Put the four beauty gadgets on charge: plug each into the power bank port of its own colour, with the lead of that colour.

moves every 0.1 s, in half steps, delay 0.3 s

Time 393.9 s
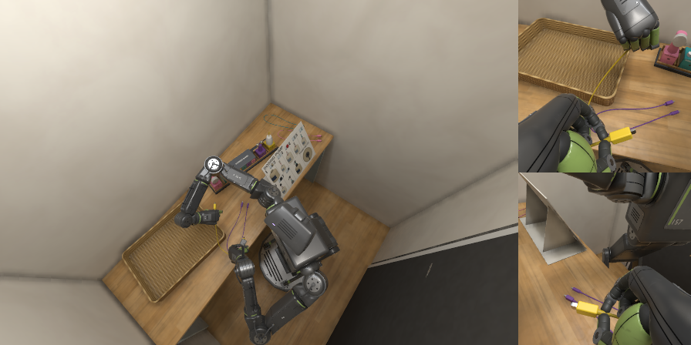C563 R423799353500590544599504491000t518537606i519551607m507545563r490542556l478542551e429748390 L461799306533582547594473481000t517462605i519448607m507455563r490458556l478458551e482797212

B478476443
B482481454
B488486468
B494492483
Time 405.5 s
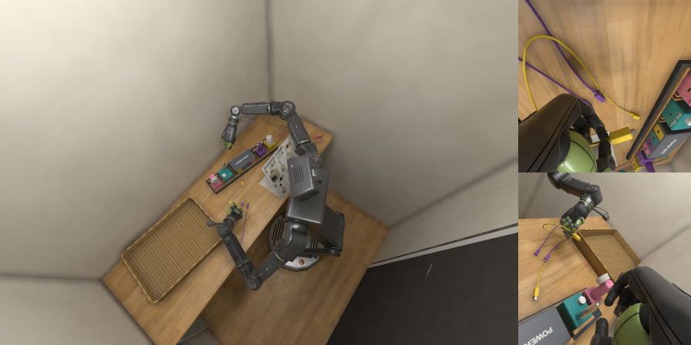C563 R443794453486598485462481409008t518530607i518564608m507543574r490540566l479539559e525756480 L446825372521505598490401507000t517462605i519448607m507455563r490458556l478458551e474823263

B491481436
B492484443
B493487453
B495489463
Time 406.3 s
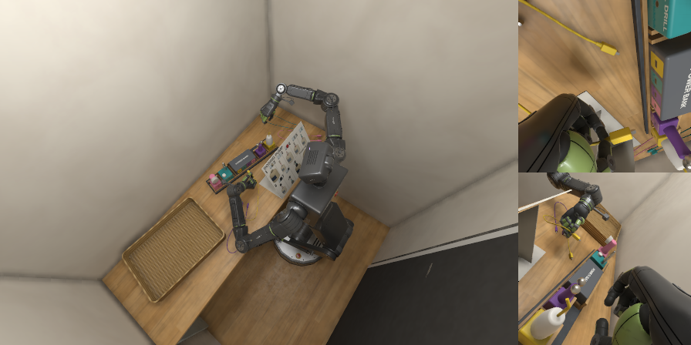C563 R497793493481598491433481428008t518530607i518564608m507543574r490540566l479539559e586756490 L471825417554505584493401510000t517462605i519448607m507455563r490458556l478458551e460823307

hold
hold
hold
R504500502500502500500t500504500i501496500 L506498506
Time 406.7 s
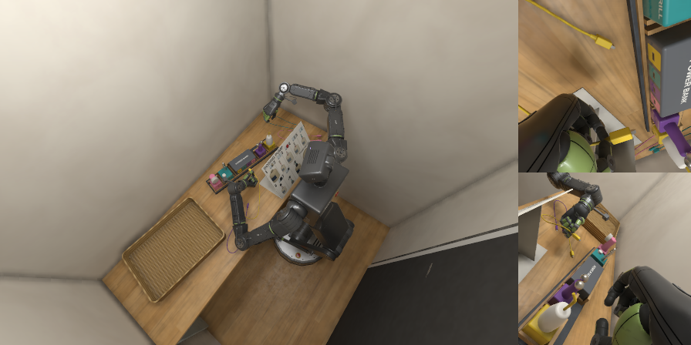C563 R499794495481598492432481429008t518530607i518564608m507543574r490540566l479539559e591756490 L473825418555505583493401510000t517462605i519448607m507455563r490458556l478458551e459823311

R502504506500504500500 L508500512498502502500
R502512514500508502500t500504500i500495500 L512502524496502504500
R504518522502512502500i500496500 L518502538494504504500
R506526532502516502500i500497500 L526502554492504506500
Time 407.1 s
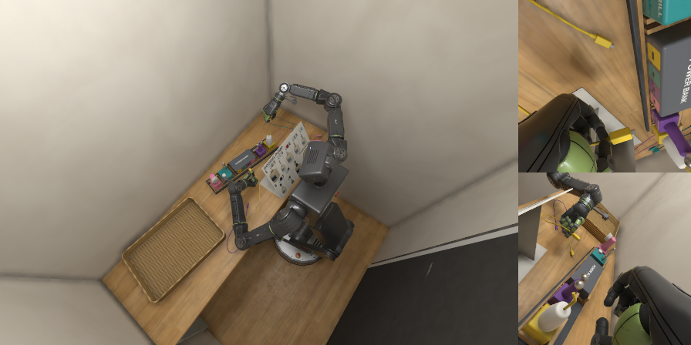C563 R500794495481598492432481430005t518532607i518562608m507543574r490540566l479539559e591756490 L473825419555505583493401510000t517462605i519448607m507455563r490458556l478458551e459823311

R508532540502518502500t500502500 L532504562490506506500
R508538548502522502500t500499499 L536506566490506506500
R508544548502524504500t500504497i501494497m500500498r500500498l500500499 L536504564492504506500
R502552532502520504500t500501499i500498499m499500500r500500499l500501500 L538506558494502506500
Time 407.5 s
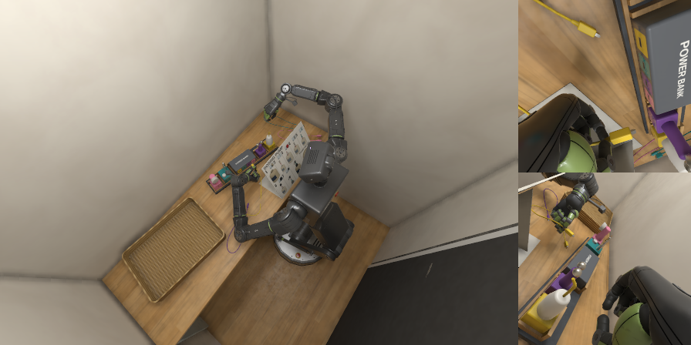C563 R500799501479598494425481436000t518535607i518558608m507543574r490540566l479539559e593758490 L478826429558511581498401515000t517462605i519448607m507455563r490458556l478458551e458823321

R496560514502516502500t501507497i501494497m500500498r500501498l500500498e502516502 L538508552
R490564496502510500500t500500501i500500501m500500501r500500501l500500501e496516502 L540508548
R488564486502506500500i499503502e494518502 L542508546500500500500
R490568482502504500500t499497502e494522502 L544510546
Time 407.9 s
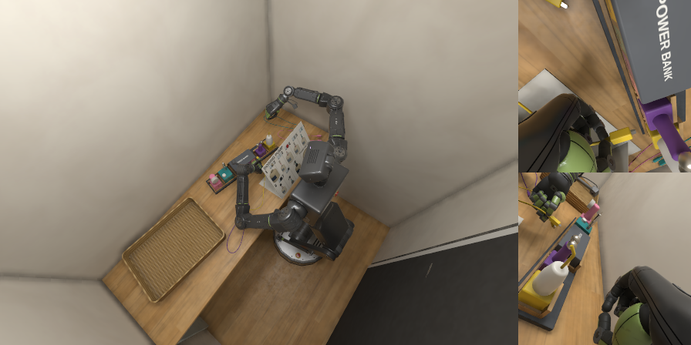C563 R501810511477597498417479448000t518538605i519554606m506543573r490540565l479539559e596763491 L486828443560518578502402521000t517462605i519448607m507455563r490458556l478458551e458822338

R490566484502506502500e490524504 L544512544
R488566484500506502500e492530502 L544516540
R488564482500506502500e490538504 L542518534
R488562482 L542520530
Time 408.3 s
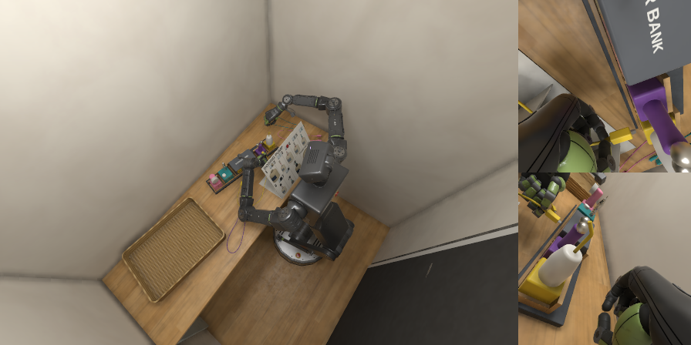C563 R498825509477597501414480453000t518538606i519556608m506543574r490540566l479539560e595766491 L495831454560518578502402521000t517462605i519448607m507455563r490458556l478458551e462823349

R490556484502504500500 L542522528
R492546486 L540522524
R494536484 L536520522
R494528486 L530520518
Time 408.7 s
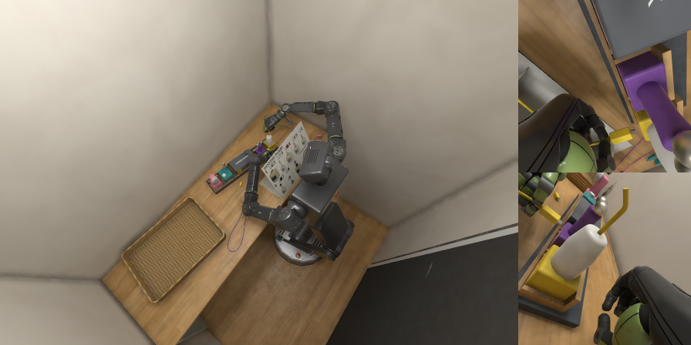C563 R496839506476597501413479456000t517537606i519556608m506543574r490540566l479539560e593773491 L504835462560518578502402521000t517462605i519448607m507455563r490458556l478458551e467825357

R494524486 L522522514
R496520488 L518520508
R498516490 L514516504
R498510492 L510510502
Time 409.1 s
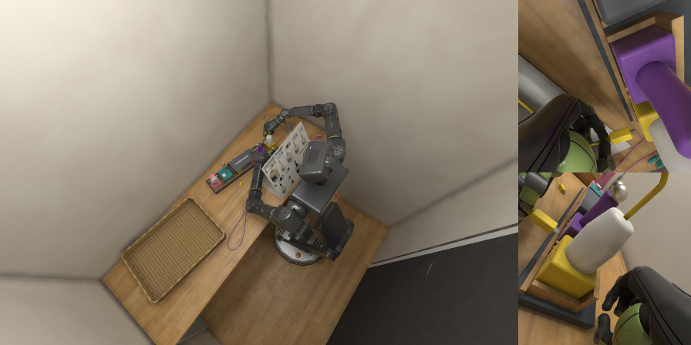C563 R494847504476597502412479456000t517537606i519556608m506543574r490540566l479539560e591778491 L511840467560518578502402521000t517462605i519448607m507455563r490458556l478458551e473826362

R498504494 L506506500
hold
L502498498
hold
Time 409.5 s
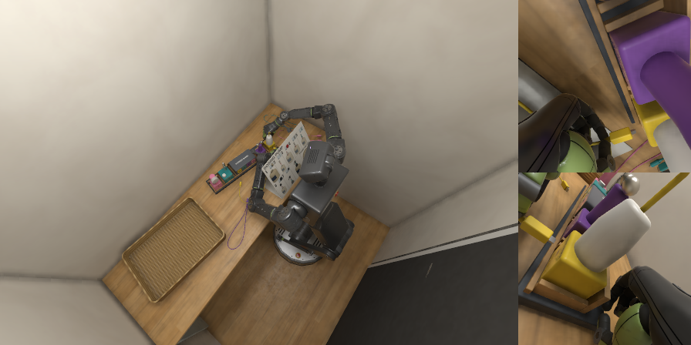C563 R493851502476597502412480456000t517537606i519556608m506543574r490540566l479539560e590780491 L513844468560518578502402521000t517462605i519448607m507455563r490458556l478458551e475828363

hold
R500498498500502502500 L496502498
R500498498500506502500 L494506500502498500500
R500500498498510502500 L492508502
R500500498498512502500 L494506500502498502500
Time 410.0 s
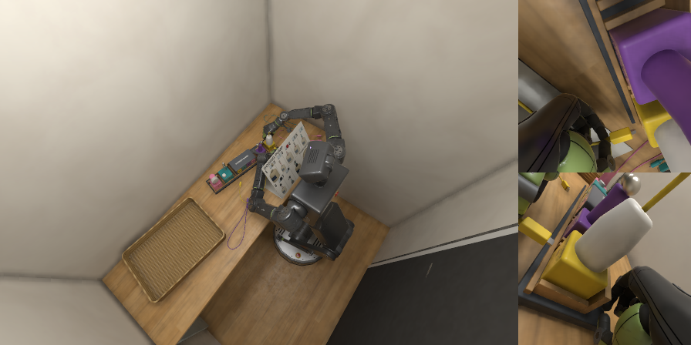C563 R493851502476597502412479456000t517537606i519556608m506543574r490540566l479539560e590780491 L514844469560518578502402521000t517462605i519448607m507455563r490458556l478458551e476828363

R500502496500514504500 L496502498
R500502498500514504500
R500504498500510502500 L500498498
R500506498
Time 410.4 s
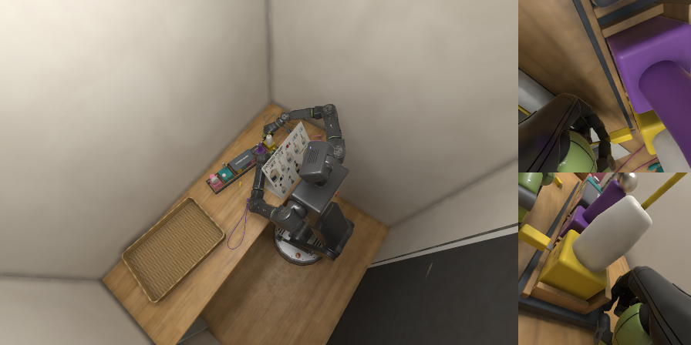C563 R493851502475597502410478462000t517537606i519556608m506543574r490540566l479539560e591780491 L512846469559518579502402520000t517462605i519448607m507455563r490458556l478458551e476828363

R498504496500502500500
R498502496
hold
hold
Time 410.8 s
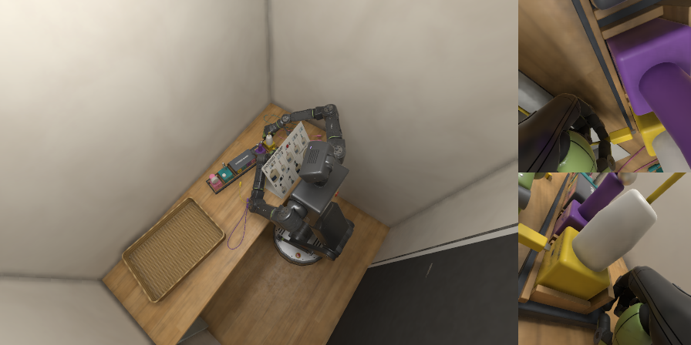C563 R493853503473596504408476469000t517537606i519556608m506543574r490540566l479539560e592780491 L512846469559518579503402520000t517462605i519448607m507455563r490458556l478458551e476829363

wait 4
R500496498
hold
hold
R500496496
hold
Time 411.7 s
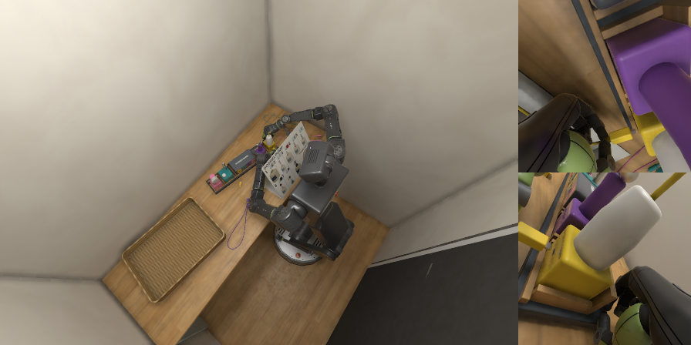C563 R492853503473596504408476470000t517537606i519556608m506543574r490540566l479539560e592781491 L512846469559518579503402520000t517462605i519448607m507455563r490458556l478458551e476829363

R498498494 L502500500
R496500492 L502500502
R496504494
R498508496 L500498498
hold
R500506496
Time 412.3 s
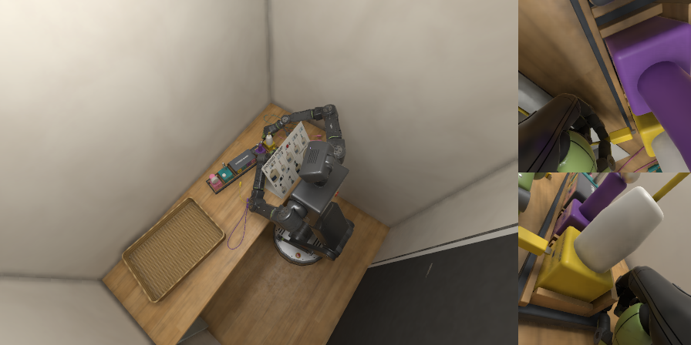C563 R492854502473596504408476470000t517537606i519556608m506543574r490540566l479539560e591781491 L512847470559518579503402520000t517462605i519448607m507455563r490458556l478458551e476829363

Rt500500502
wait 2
R500510496t500499502 L498498500
R500514496 L496498504
R500516496t500498503 L494498504
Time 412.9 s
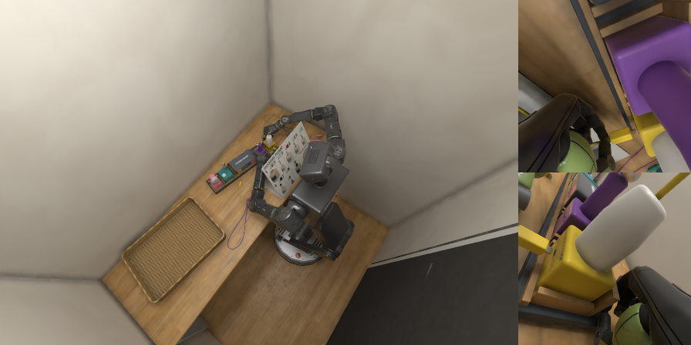C563 R492854502473596504408476470000t517538605i519556608m506543574r490540566l479539560e591781491 L512847470559518579503402520000t517462605i519448607m507455563r490458556l478458551e476828363

R500518496 L494498504
Rt500497504 L492498506
Rt500496505 L492498506
hold
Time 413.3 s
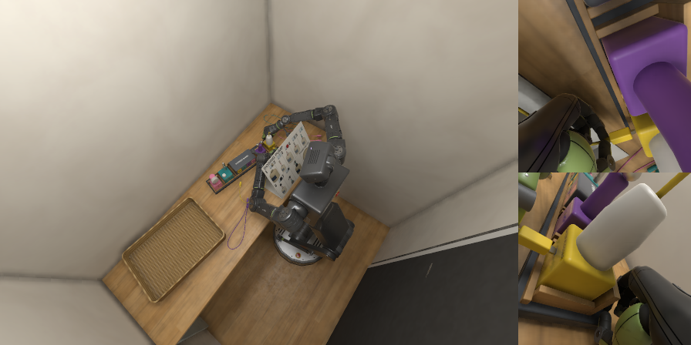C563 R492854502473596504408476470000t517539604i519556608m506543574r490540566l479539560e591782491 L512847471559518579503402520000t517462605i519448607m507455563r490458556l478458551e476828364

Rt501495506 L494498504
hold
Rt501494507
R498518494
R498522494t500493507 L492496506
R500526494t500493507 L490498510
